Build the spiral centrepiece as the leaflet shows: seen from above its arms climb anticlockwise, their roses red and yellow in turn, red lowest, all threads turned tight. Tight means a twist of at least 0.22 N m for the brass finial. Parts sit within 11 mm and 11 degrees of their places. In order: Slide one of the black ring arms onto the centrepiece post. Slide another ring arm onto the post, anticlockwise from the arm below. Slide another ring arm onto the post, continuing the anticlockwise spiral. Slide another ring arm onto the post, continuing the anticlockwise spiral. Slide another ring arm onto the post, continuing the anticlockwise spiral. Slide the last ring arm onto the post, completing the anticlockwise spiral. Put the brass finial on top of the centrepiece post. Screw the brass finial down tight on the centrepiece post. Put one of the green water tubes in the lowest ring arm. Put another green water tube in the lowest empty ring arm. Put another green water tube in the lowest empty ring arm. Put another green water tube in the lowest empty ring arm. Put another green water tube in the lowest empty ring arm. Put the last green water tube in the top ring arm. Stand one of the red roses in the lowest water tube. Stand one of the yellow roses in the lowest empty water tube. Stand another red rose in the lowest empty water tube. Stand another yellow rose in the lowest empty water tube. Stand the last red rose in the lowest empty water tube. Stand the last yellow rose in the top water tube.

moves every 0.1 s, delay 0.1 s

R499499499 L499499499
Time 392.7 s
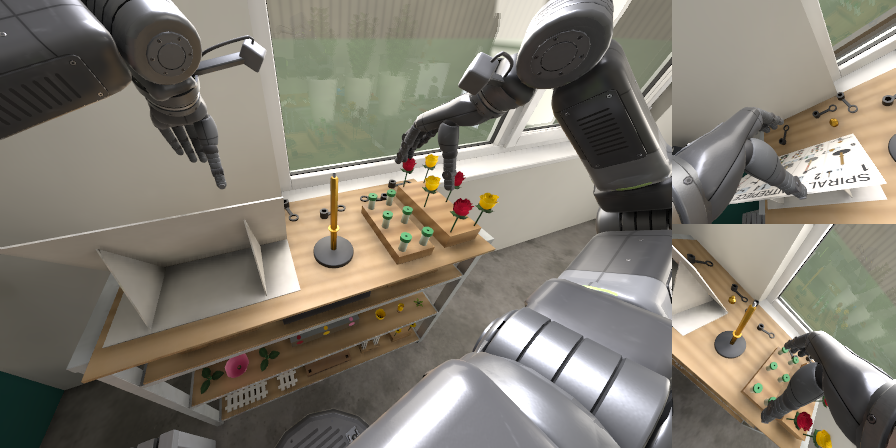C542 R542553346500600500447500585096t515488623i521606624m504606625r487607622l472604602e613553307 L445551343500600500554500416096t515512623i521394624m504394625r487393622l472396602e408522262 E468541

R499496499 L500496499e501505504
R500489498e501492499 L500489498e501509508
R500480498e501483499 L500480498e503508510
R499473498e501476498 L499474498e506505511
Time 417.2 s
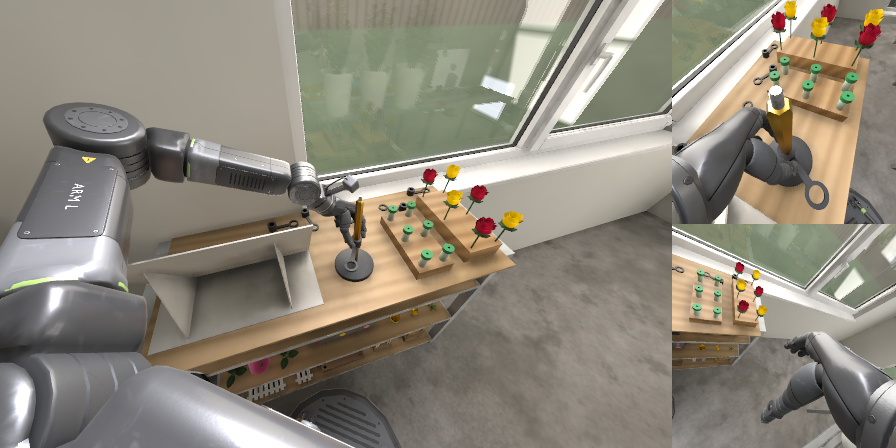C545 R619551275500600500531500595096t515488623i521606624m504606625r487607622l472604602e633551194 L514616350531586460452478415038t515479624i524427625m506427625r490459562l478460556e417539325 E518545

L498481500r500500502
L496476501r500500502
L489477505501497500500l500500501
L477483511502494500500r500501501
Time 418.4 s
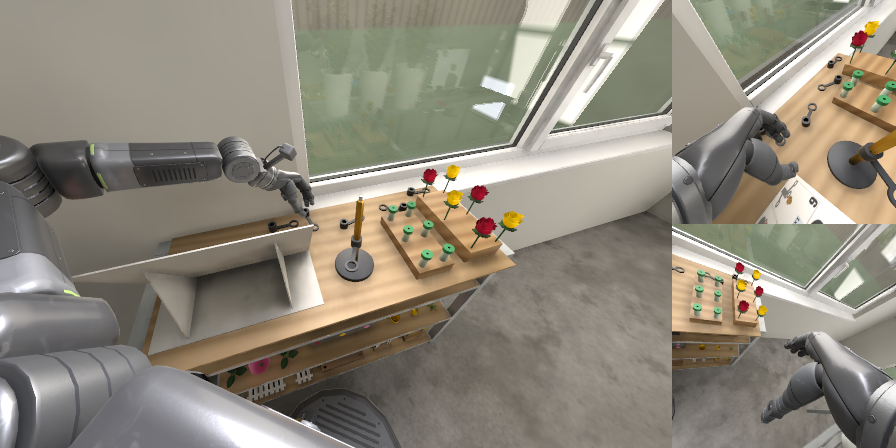C545 R619551275500600500531500595096t515488623i521606624m504606625r487607622l472604602e634551194 L476604369541590483483489402040t515481624i524426625m506426625r490460566l479461560e391542308 E518545

L449509525505487500500
L449514525505487501500
L453521524504488501500
L457531521504489500500
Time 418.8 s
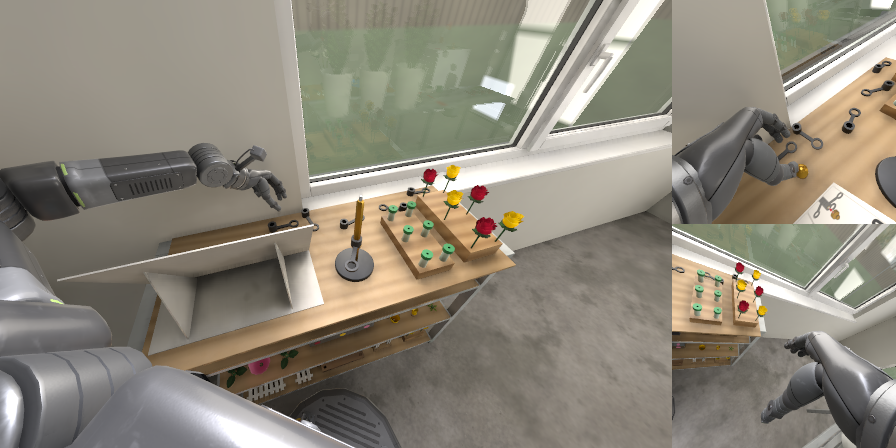C545 R619551275500600500531500595096t515488623i521606624m504606625r487607622l472604602e634551194 L456608380542591497501496400040t515481624i524426625m506426625r490460566l479461560e384547300 E518545

L467539517503491500500
L478544511502494500500
L489540506
L496530502501499500500
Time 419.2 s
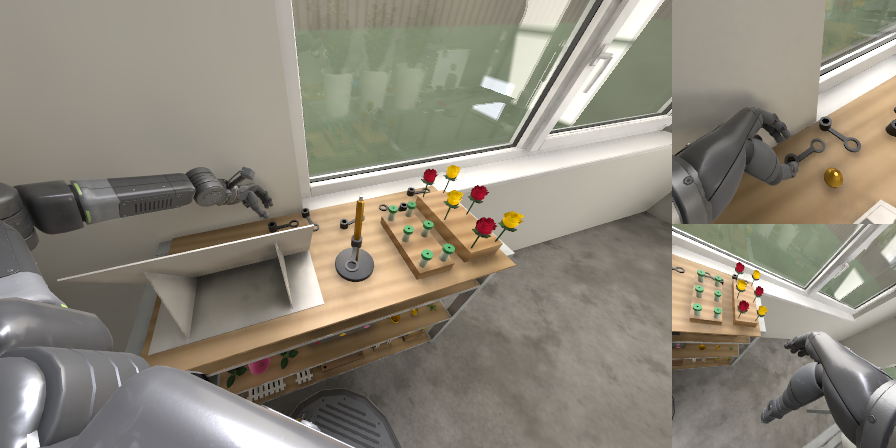C545 R619551275500600500531500595096t515488623i521606624m504606625r487607622l472604602e634551194 L443624386543590504512499401040t515481624i524426625m506426625r490460566l479461560e383552300 E518545

L499517501
hold
hold
hold
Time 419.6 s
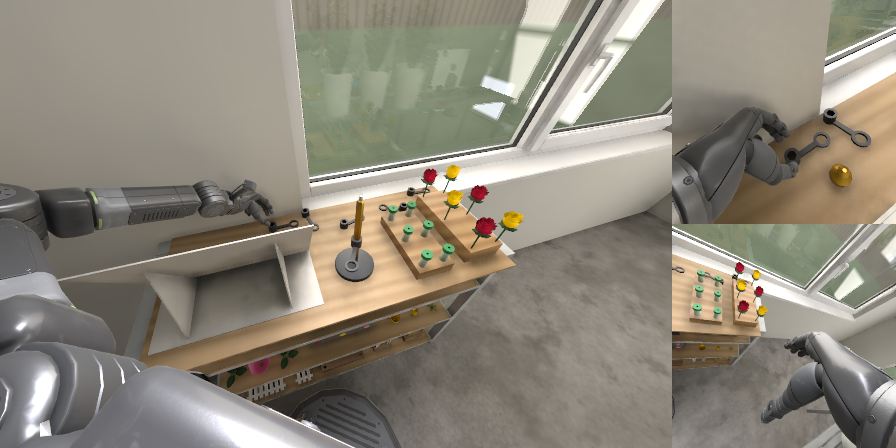C545 R619551275500600500531500595096t515488623i521606624m504606625r487607622l472604602e634551194 L443631387543590505512500401040t515481624i524426625m506426625r490460566l479461560e384554301 E518545

hold
hold
L501499500
hold
hold
L501500500
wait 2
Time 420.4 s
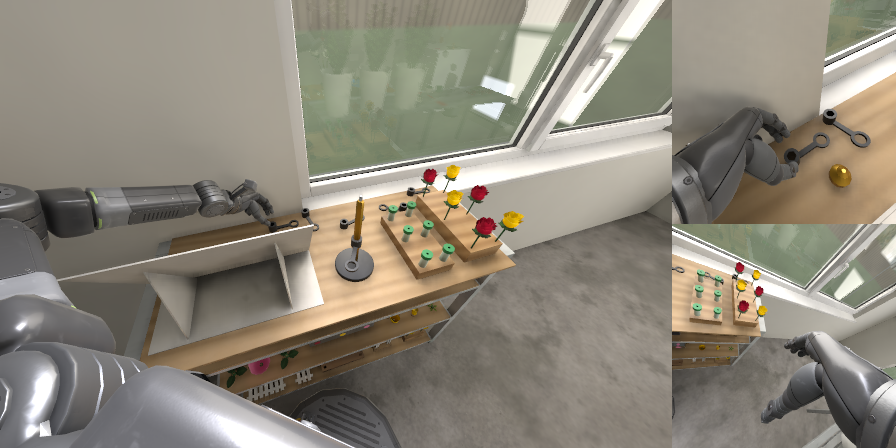C545 R619551275500600500531500595096t515488623i521606624m504606625r487607622l472604602e634551194 L443631387542590505512500401040t515481624i524426625m506426625r490460566l479461560e384554302 E518545

L501505500
L501511500
L501517500
L501520500t500497500i500502500m500502500
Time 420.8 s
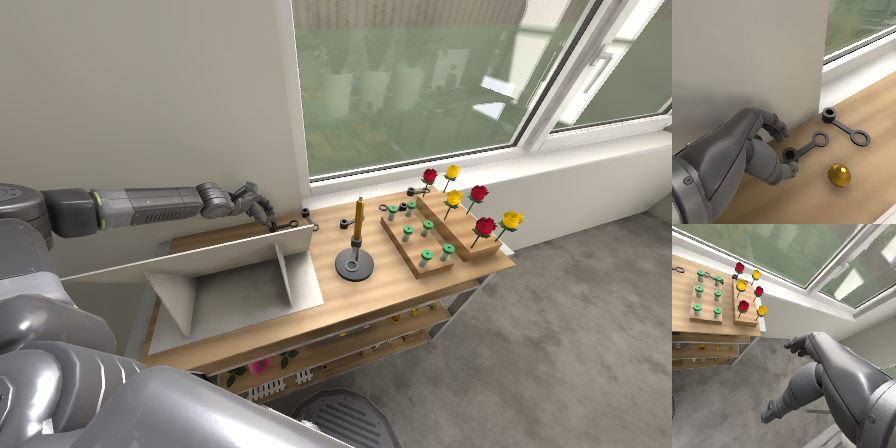C545 R619551275500600500531500595096t515488623i521606624m504606625r487607622l472604602e634551194 L443633387542590505512500401040t515481624i524426625m506426625r490460566l479461560e385555302 E518545

L501519500t500495500i500505500m500504500
L501514500t500495500m500504500
L500507500t500495500i500505500m500504500
Lt500496500i500505500m500504500
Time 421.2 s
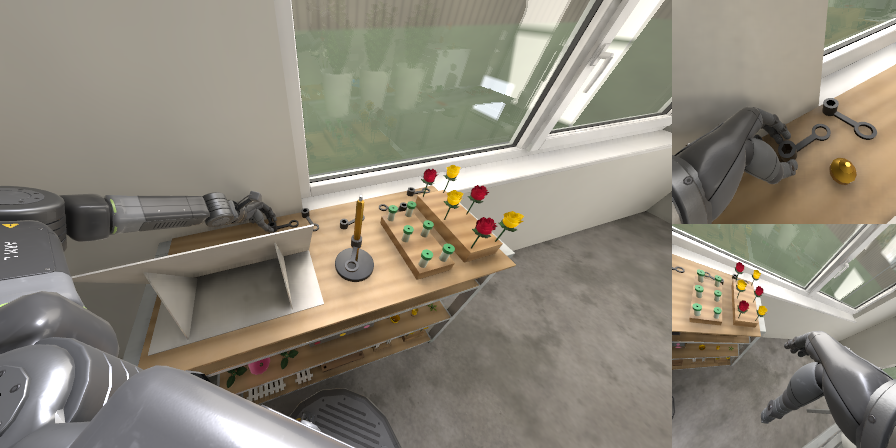C545 R619551275500600500531500595096t515488623i521606624m504606625r487607622l472604602e634551194 L444640387543590505512500401032t515477624i524430625m506429625r490460566l479461560e387558304 E518545

L500500500t500496500m500504500
Lt500496500i500505500m500504500
Lt500501500i500502500m500502500
Lt500494498i500502499m500502499r500500499
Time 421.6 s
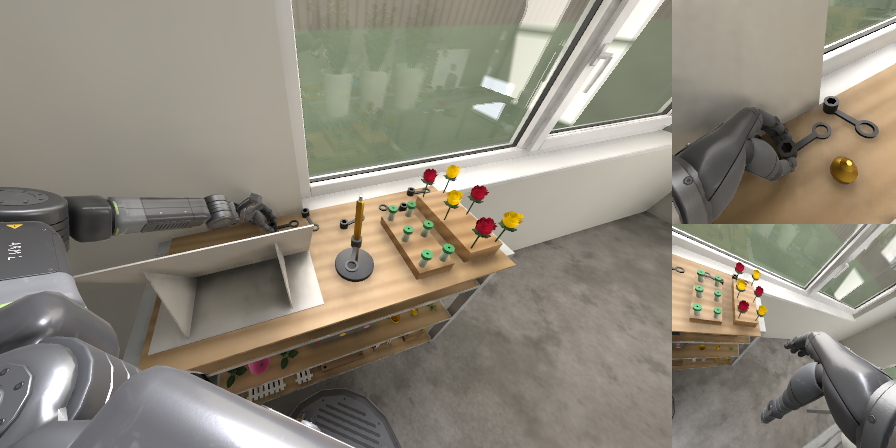C545 R619551275500600500531500595096t515488623i521606624m504606625r487607622l472604602e634551194 L444641387542590505512500401024t515473625i524434626m506433625r490460566l479461560e387558305 E518545

Lt501487496i499505498m500504498r500500497l500500498
Lt502481494i499507497m500506497l501500497
Li499508498m500507498r500500497
Li499509498r500500497l501499497
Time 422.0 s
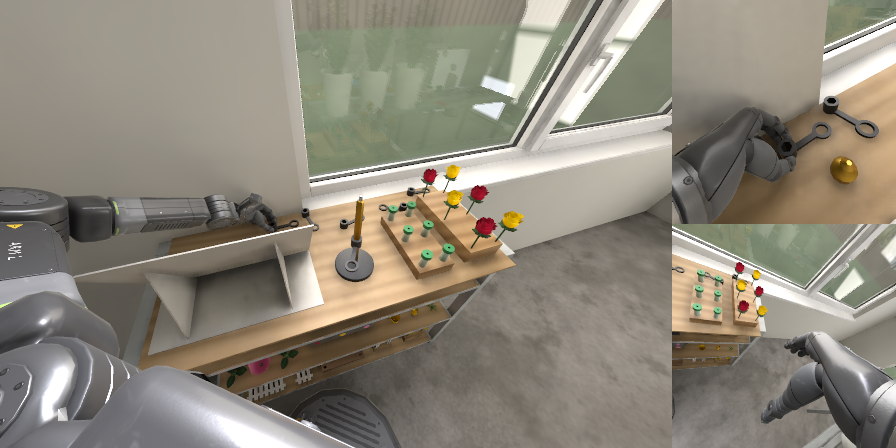C545 R619551275500600500531500595096t515488623i521606624m504606625r487607622l472604602e634551194 L444641387542590505512500401022t515471624i524434625m506434625r490460564l479461557e387558305 E518545

Lt501484496r500500497
L500498500t501485496m500507497r500500497l500500498
L500493500r500500497l500500498
L500484499
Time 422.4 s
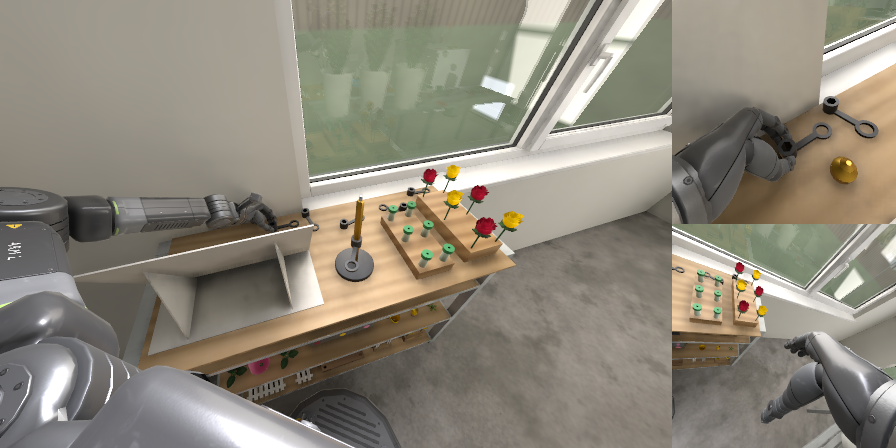C545 R619551275500600500531500595096t515488623i521606624m504606625r487607622l472604602e634551194 L444641387542590505512500401021t515471624i524435625m506434625r490460560l479460555e387558305 E518545

L502471495500501500500i498509497r500499497l500499498
L505461489500504500500t501487497i498508498m500506498l500499498
L512457479500508500500t501489497i498507498
L516459470500511500500t502487497r499499499l500499499
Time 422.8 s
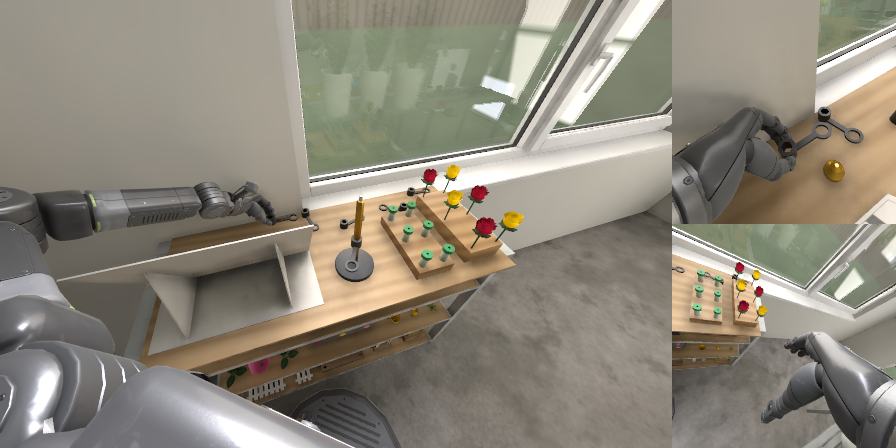C545 R619551275500600500531500595096t515488623i521606624m504606625r487607622l472604602e634551194 L445628384542590504509500400022t515471624i524435625m506434625r490459557l479459552e384555301 E518545

L521462465500514500500t502485496i499509498l500499499
L523465464500515500500t502483495i499510497m500507497r499498499
L526466464499516500500t502482494m500508497
L528465466499517500500
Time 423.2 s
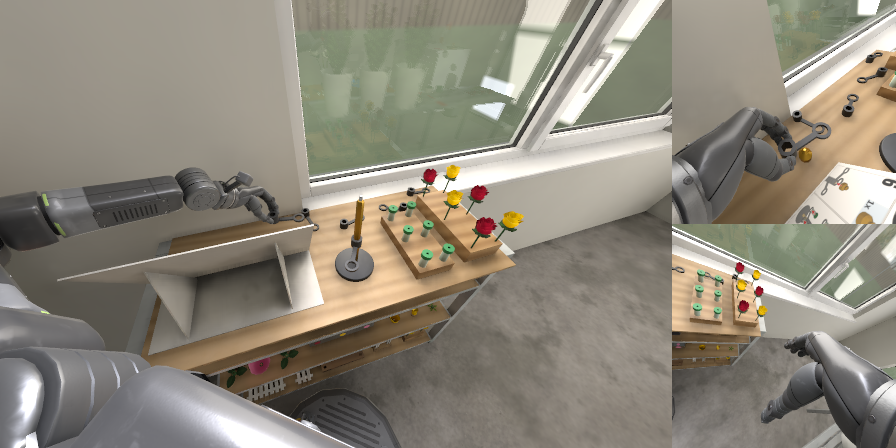C545 R619551275500600500531500595096t515488623i521606624m504606625r487607622l472604602e634551194 L454613369542591496490501401022t515471624i524435625m506434625r490458556l478458551e378553292 E518545

L531465470500517500500
L533464473500517500500
L536464476499517500500
L538462479499518499500e511483516
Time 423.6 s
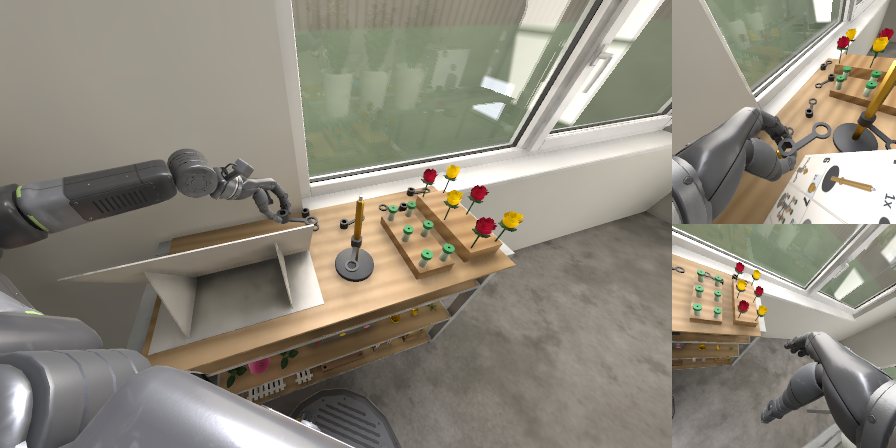C545 R619551275500600500531500595096t515488623i521606624m504606625r487607622l472604602e634551194 L466599357540591487467500406021t515471624i524435625m506434625r490458556l478458551e377552290 E518545

L540463483500518499500e516480522
L542463487500517500500t502485495m500507497
L543465491499517500500t501487497i499508498m500506498
L545464495500517500500t501489497i499507498m500505498
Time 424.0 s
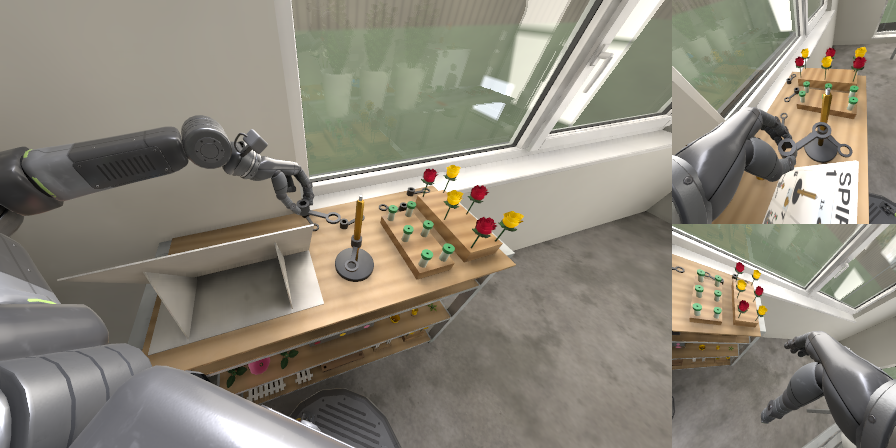C545 R619551275500600500531500595096t515488623i521606624m504606625r487607622l472604602e634551194 L482584349535591477445500417021t515471624i524435625m506434625r490458556l478458551e383545299 E518545

L545465499500516499500
L545466501500515499500
L544470503500515500500
L542476504500514500500e541484526
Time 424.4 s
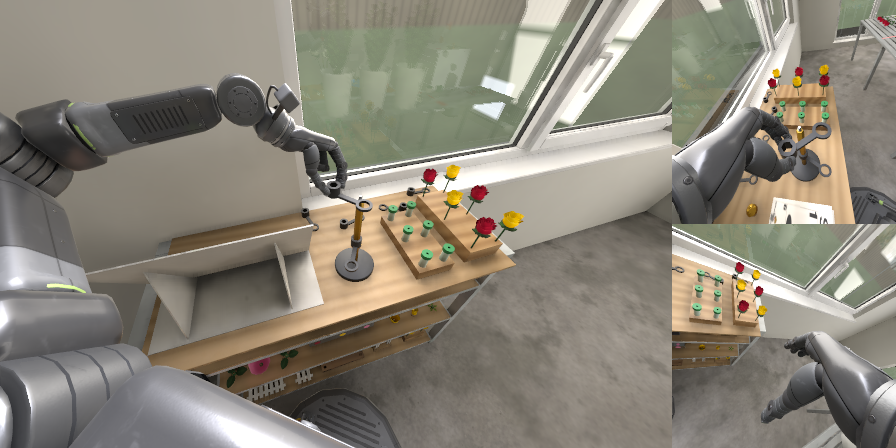C545 R619551275500600500531500595096t515488623i521606624m504606625r487607622l472604602e634551194 L500570348529591469427500432022t515471624i524435625m506434625r490458556l478458551e396536311 E518545

L534492505500511499500e533492520
L524506504500507499500
L512515502500504500500t502487497i499508498
L503515500
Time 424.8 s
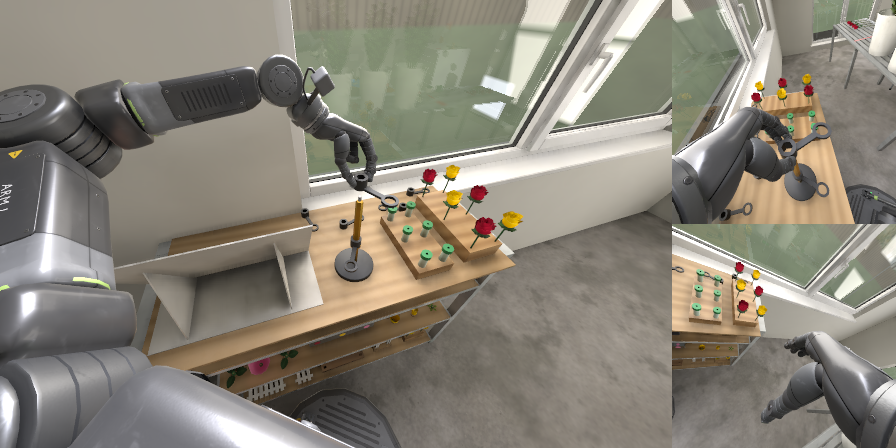C545 R619552275500600500531500595096t515488623i521606624m504606625r487607622l472604602e633551194 L513569350524591465418500443022t515471624i524435625m506434625r490458556l478458551e409533320 E518545

L499509500500500499500
hold
L498499500
hold
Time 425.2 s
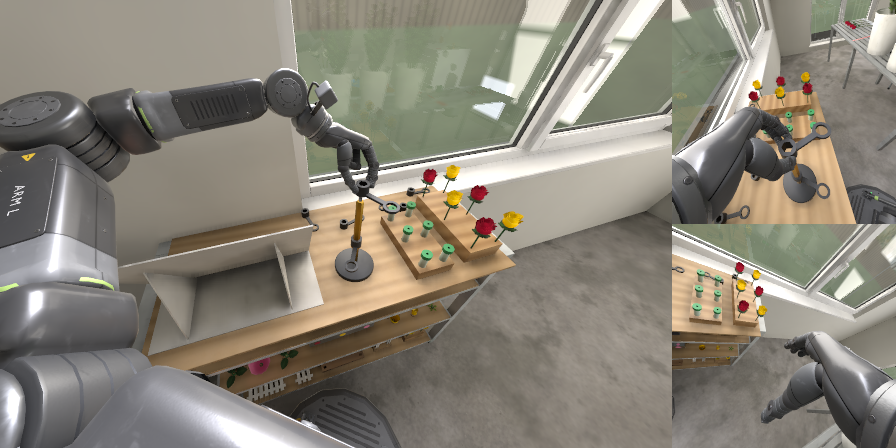C545 R619552275500600500531500595096t515488623i521606624m504606625r487607622l472604602e634551194 L514572350524590465418500443022t516471624i524435625m506434625r490458556l478458551e411535321 E518545

hold
hold
hold
L498499500
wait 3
L498500500499501499500
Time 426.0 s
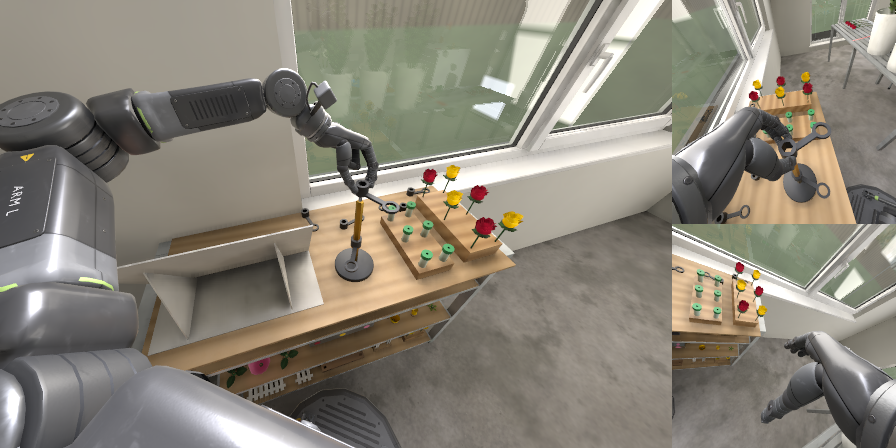C545 R619552275500600500531500595096t515488623i521606624m504606625r487607622l472604602e633551194 L514572350524591465418500443022t516471624i524435625m506434625r490458556l478458551e410535321 E518545

L497501500
L497505500499501499500
L498508500
L499511500499501499500
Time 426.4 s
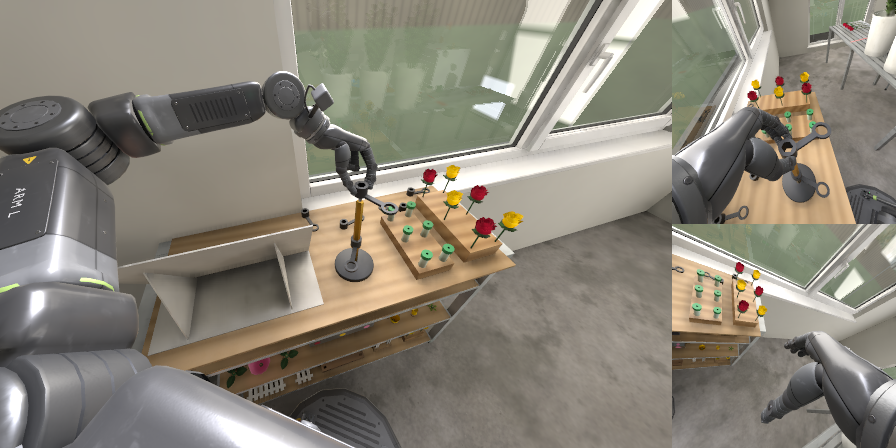C545 R619552275500600500531500595096t515488623i521606624m504606625r487607622l472604602e633551194 L513573350525590464417500444022t516471624i524435625m506434625r490458556l478458551e410536321 E518545

L499510500
L499509500
L499509500
L499511500
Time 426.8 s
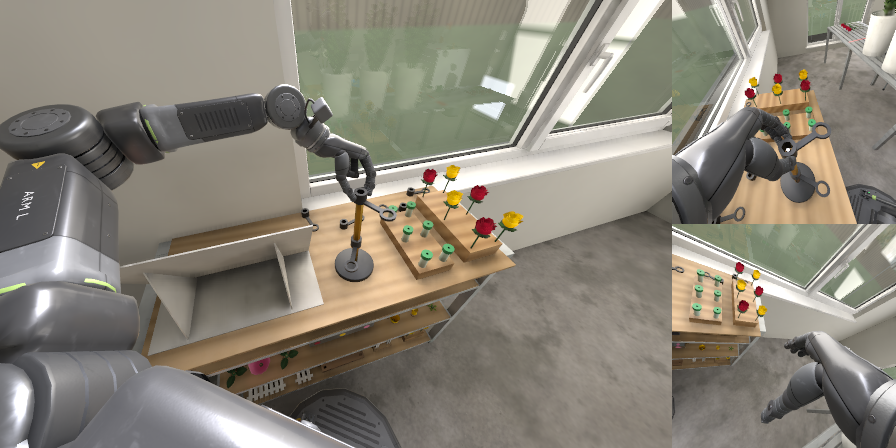C545 R619552275500600500531500595096t515488623i521606624m504606625r487607622l472604602e633551194 L513578350525589463417501445022t516471624i524435625m506434625r490458556l478458551e409538321 E518545

L499515500
L499522499e500505501
L499528499
L499531500
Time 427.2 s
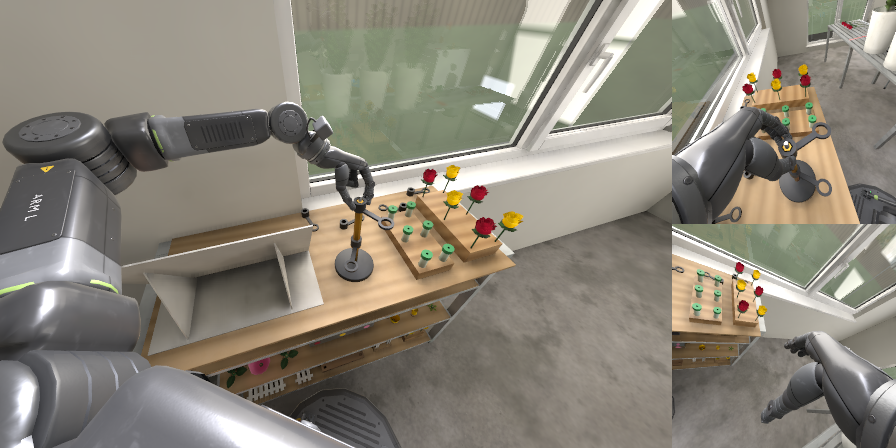C545 R619552275500600500531500595096t515488623i521606624m504606625r487607622l472604602e633551194 L513585350525589463417501445022t516471624i524435625m506434625r490458556l478458551e409541322 E518545

L498533500t501488497m500505499
L498532500
L499532499
L499531499t502487496i498509497e502510502
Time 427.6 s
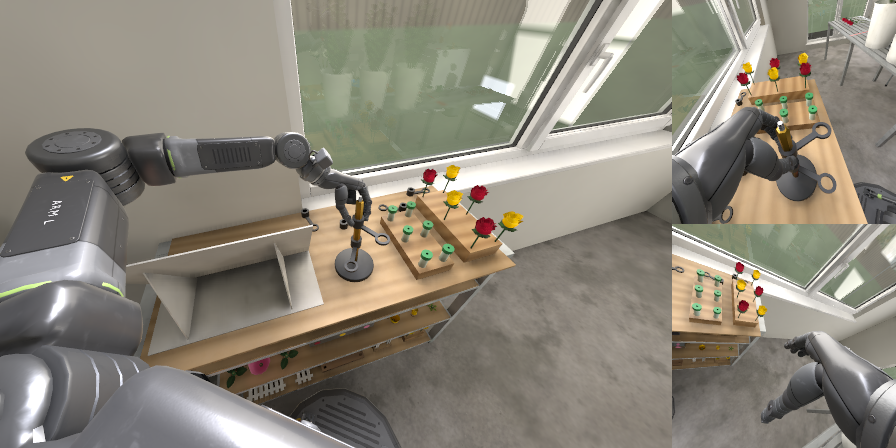C545 R619552275500600500531500595096t515488623i521606624m504606625r487607622l472604602e633551194 L513599350525589463417501445022t516471624i524435625m506434625r490458556l478458551e409546323 E518545

L499528499t502488496i498508497
L499521500t502486496i498509497m500506498
L499513500
L499505499t502485495i498510497m500507497
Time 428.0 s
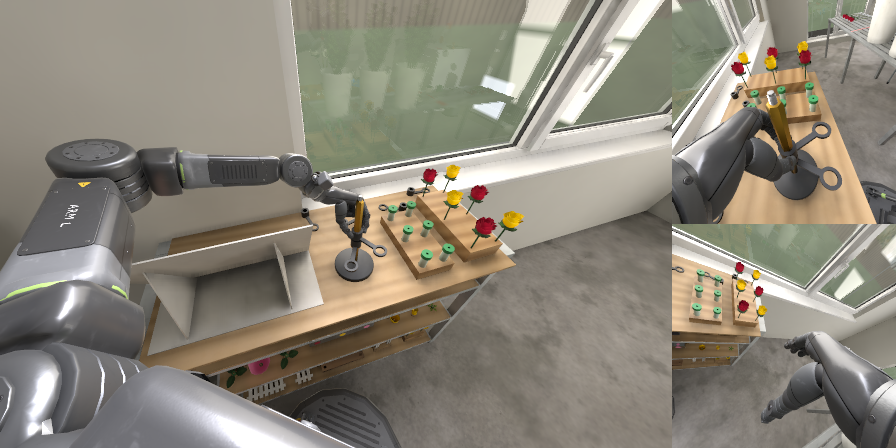C545 R619551275500600500531500595096t515488623i521606624m504606625r487607622l472604602e633551194 L513609350525589463417501445022t516471624i524434625m506434625r490458556l478458551e410550323 E518545

hold
Lt502483495
hold
L498500500i499511497
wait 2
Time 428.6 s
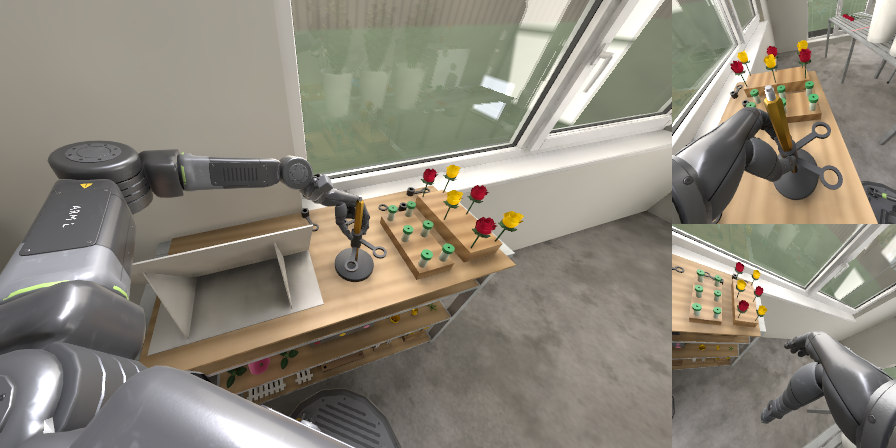C545 R619551275500600500531500595096t515488623i521606624m504606625r487607622l472604602e633551194 L513610350525589463417501445021t516471624i524435625m506434625r490458556l478458551e410551324 E518545

Lt501492498i499505499m500504499
Lt499500500i499500500m499500500
Lt500501500i499499500m500499500
Lt500502500i500498500m500498500
Lt500502500i500498500m500498500
Lt500503500i500498500m500497500
Lt500505500i500496500m500494500r500500503l500501503
Lt500505500m500496500r500501504
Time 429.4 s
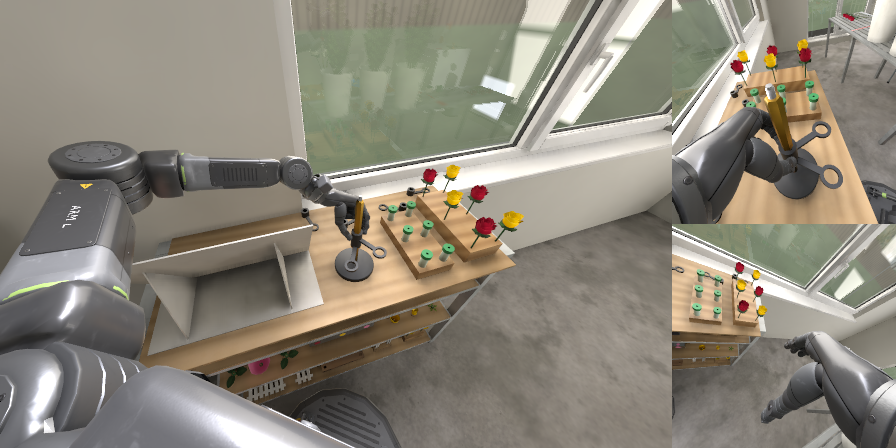C545 R619551275500600500531500595096t515488623i521606624m504606625r487607622l472604602e633551194 L513610350525589463417501445028t515474624i524431626m506431625r490458556l478458551e410551324 E518545

Lr501503504l501502506
Lt500502500r500501505l500501503
L500495500l500500503
L500489500r500500504l500500502
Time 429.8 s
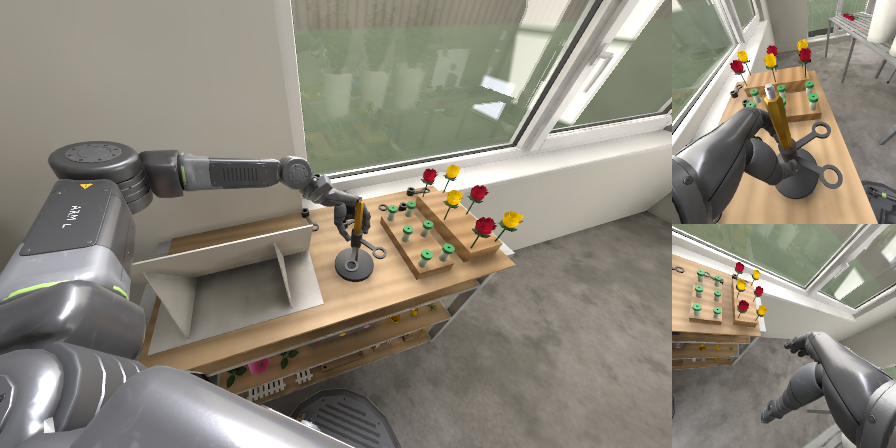C545 R619551275500600500531500595096t515488623i521606624m504606625r487607622l472604602e633551194 L513610350525589463417501445036t515478624i524428626m506427625r490460561l478460556e410551324 E518545

L499480500r500500502
L499472500r500500502
L499462500r500500502l501500501e498481497
L499452499
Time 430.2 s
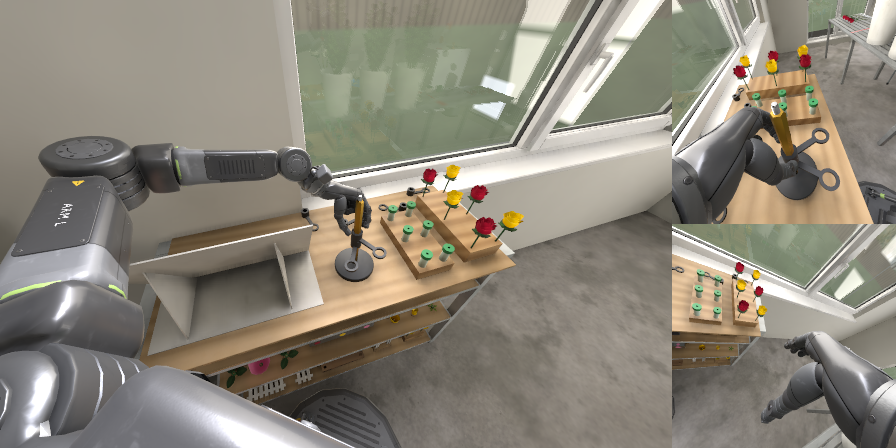C545 R619551275500600500531500595096t515488623i521606624m504606625r487607622l472604602e633551194 L513603350525589463417501445036t515479624i524428626m506427625r490460565l478460558e410548323 E518545

L499446499
L499443500l500501501
L499445500
L500447500e504478497
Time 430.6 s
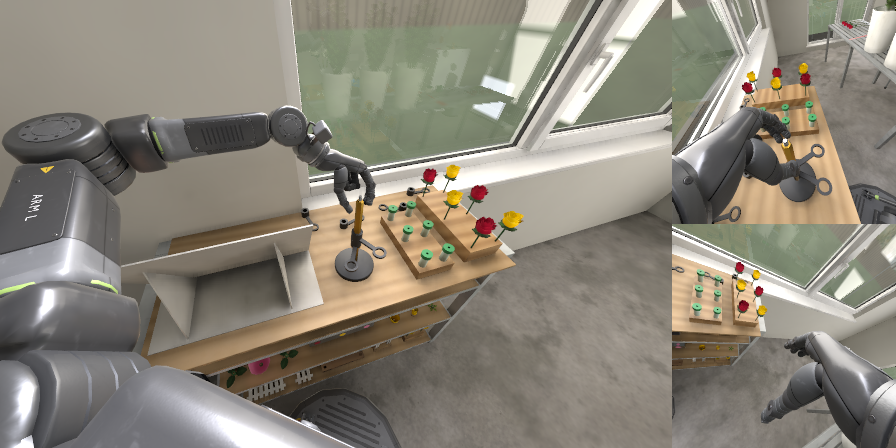C545 R619551275500600500531500595096t515488623i521606624m504606625r487607622l472604602e633551194 L513582350525590463417501445036t515479624i524428626m506427625r490460566l479460559e409540322 E518545

L500458500
L499470500
L499484500
L499493500
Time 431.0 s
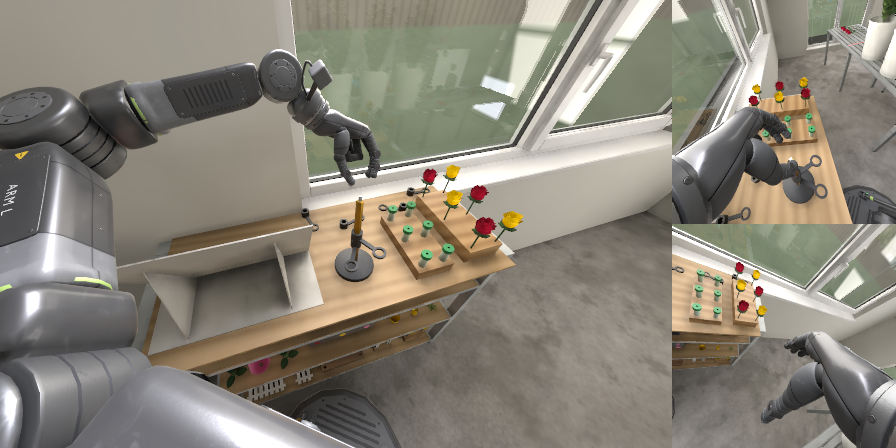C545 R619552275500600500531500595096t515488623i521606624m504606625r487607622l472604602e633551194 L513565350525589463417501445036t515479624i524428626m506427625r490460566l478461560e410533321 E518545

hold
hold
hold
B500499504
B500496510
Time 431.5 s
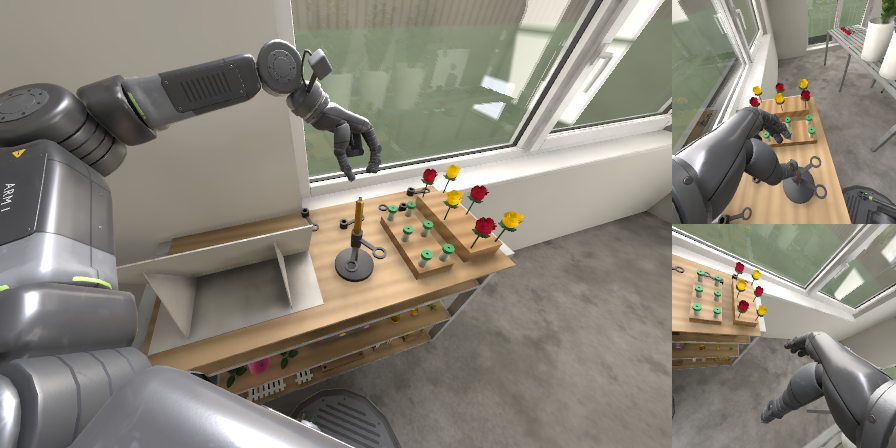C545 R619552275500600500531500595096t515488623i521606624m504606625r487607622l472604602e633551194 L513563350525589463417501445036t515479624i524428626m506427625r490460566l478461560e411533321 E518545

B500493519
B500491527
B500488535
B500485542
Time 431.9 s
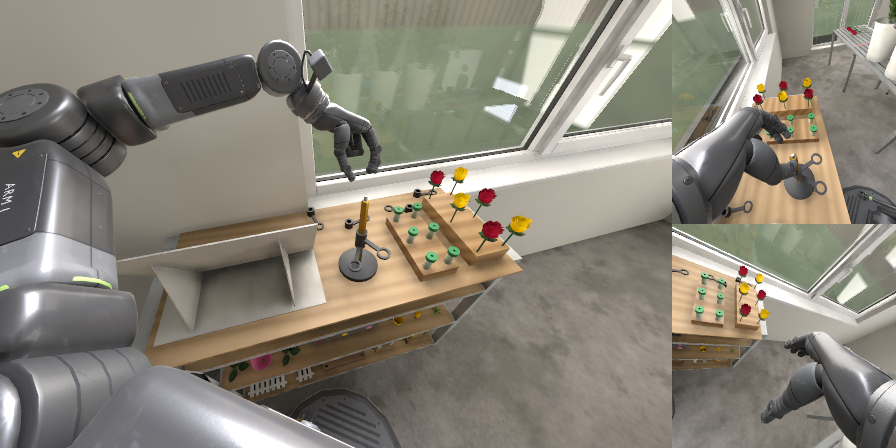C545 R619551275500600500531500595096t515488623i521606624m504606625r487607622l472604602e634551194 L513563350525589463417501445036t515479624i524428626m506427625r490460566l478461560e411533321 E518545

B500483549
B500481556
B500479561
L499499500 B501477567
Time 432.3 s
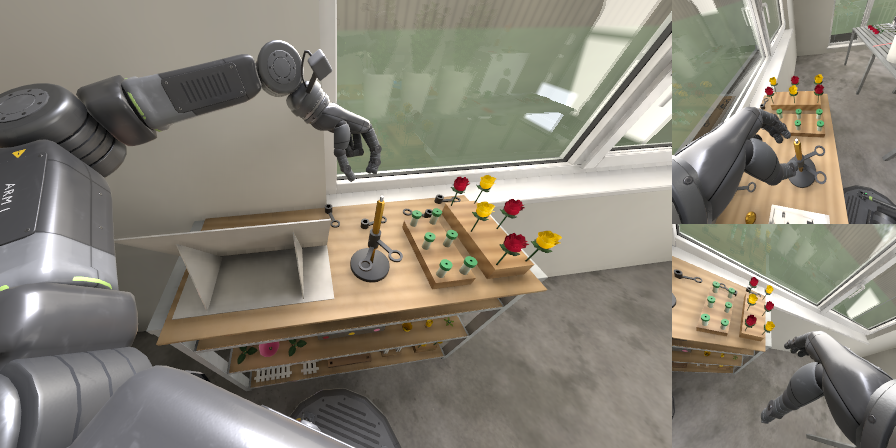C545 R619551275500600500531500595096t515488623i521606624m504606625r487607622l472604602e634551194 L513563350525589463417501445036t515479624i524428626m506427625r490460566l478461560e411533321 E518545

B501476571
B501474576
B501473579
B501472582
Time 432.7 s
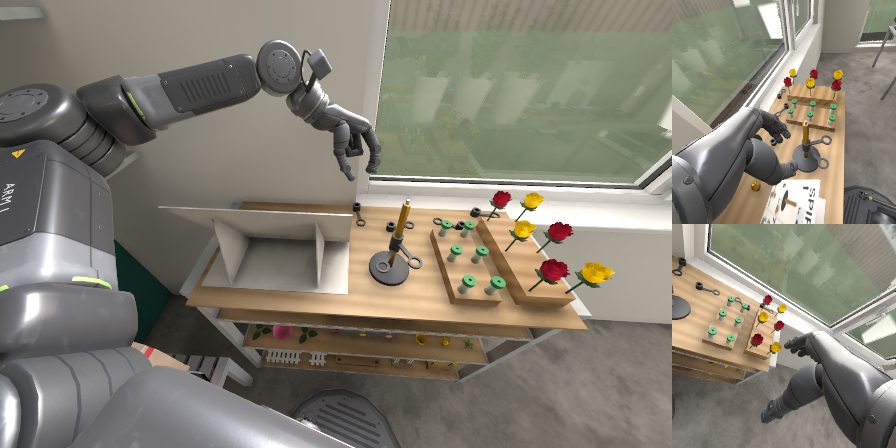C545 R619551275500600500531500595096t515488623i521606624m504606625r487607622l472604602e634551194 L513563350525589463417501445036t515479624i524428626m506427625r490460566l478461560e411533321 E518545

B501471584
B501470586
B502470587
B502471587
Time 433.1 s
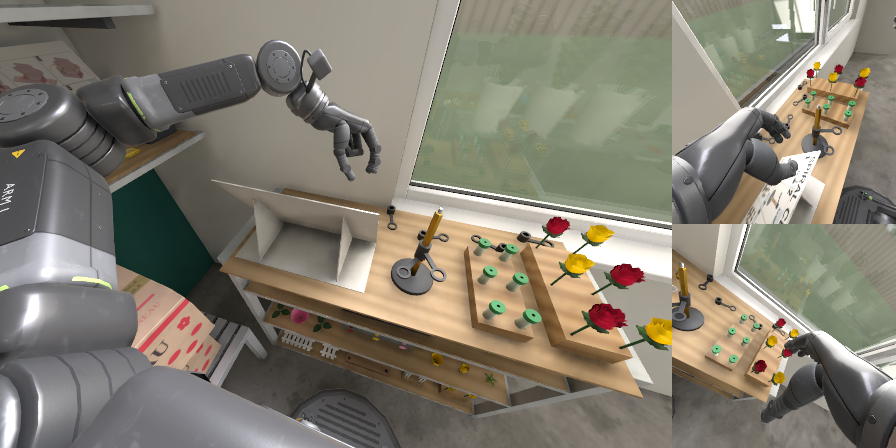C545 R619551275500600500531500595096t515488623i521606624m504606625r487607622l472604602e634551194 L513563350525589463417501445036t515479624i524428626m506427625r490460566l478461560e411533321 E518545

B501471586
B501471584
B501472581
B501474578
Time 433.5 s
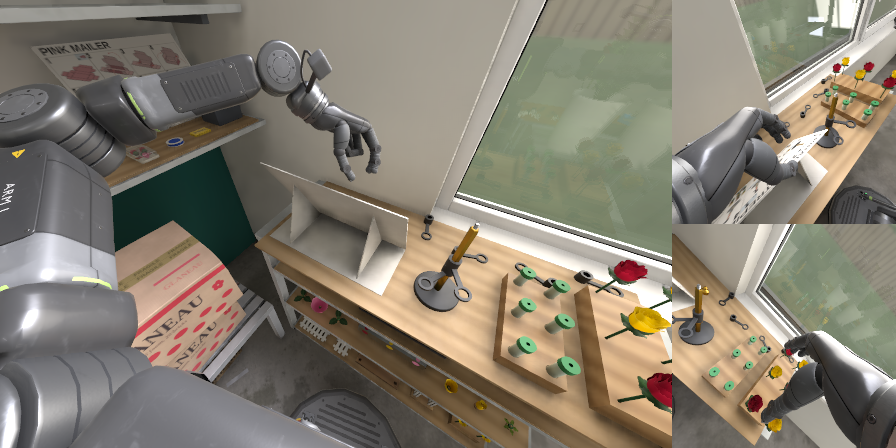C545 R619552275500600500531500595096t515488623i521606624m504606625r487607622l472604602e633551194 L513563350525589463417501445036t515479624i524428626m506427625r490460566l478461560e411533321 E518545

B501475575
B501476570
B500477565
B500479560
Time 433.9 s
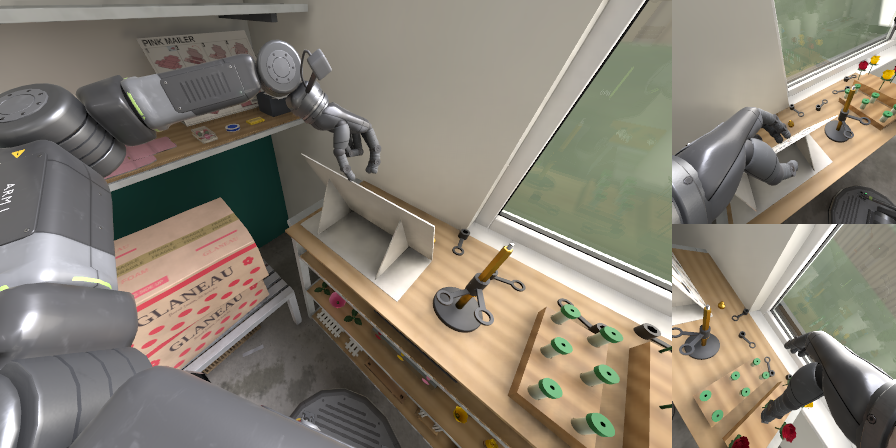C545 R619552275500600500531500595096t515488623i521606624m504606625r487607622l472604602e633551194 L513563350525589463417501445036t515479624i524428626m506427625r490460566l478461560e410533321 E518545

B500482554
B500484546
B500486540
B500489532
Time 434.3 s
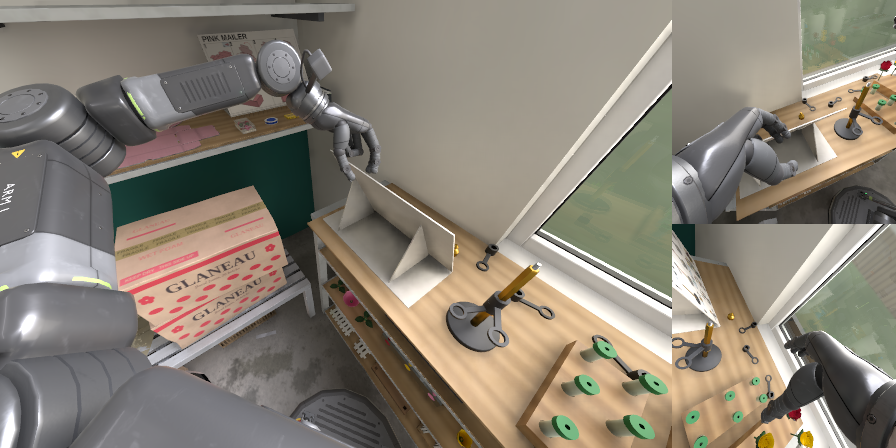C545 R619552275500600500531500595096t515488623i521606624m504606625r487607622l472604602e633551194 L513563350525589463417501445036t515479624i524428626m506427625r490460566l478461560e410533321 E518545

B500492524
B500495516
B500497509
hold
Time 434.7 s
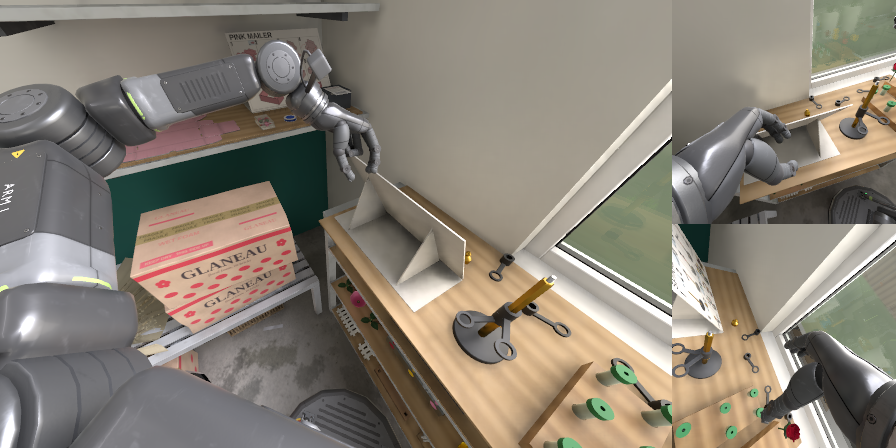C545 R619552275500600500531500595096t515488623i521606624m504606625r487607622l472604602e633551194 L513563350525589463417501445036t515479624i524428626m506427625r490460566l478461560e410533321 E518545

hold
hold
hold
E497500
